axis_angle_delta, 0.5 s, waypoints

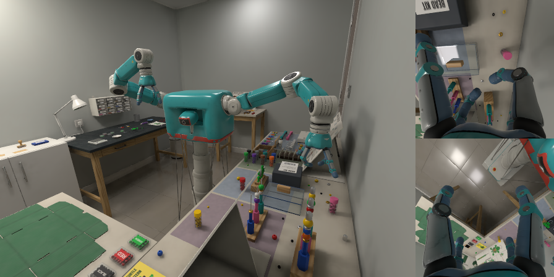R 349 -61 398, 0 0 -100, 0 100 0, 126, tips 0 -73 123, 72 0 123, 0 72 123, -72 0 123. L 312 707 178, 2 0 -100, -67 74 -1, 24, tips 0 19 111, 97 0 108, 0 -18 111, -90 0 114. Base. Camera 1051 728 496, -81 -51 -29, -53 85 -5

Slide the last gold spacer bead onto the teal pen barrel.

right position: 0.0 0.0 0.0; rotation: -0.09 -1.00 0.04 0.1
left position: -6.9 5.8 -14.8; rotation: -0.11 0.07 0.99 3.8; gripper: 2.4; thumb: 0.0 0.0 0.0; index: 0.0 0.0 0.0; middle: 0.0 0.0 0.0; ring: -0.4 0.0 -0.3
base: 0.0 0.0 0.0
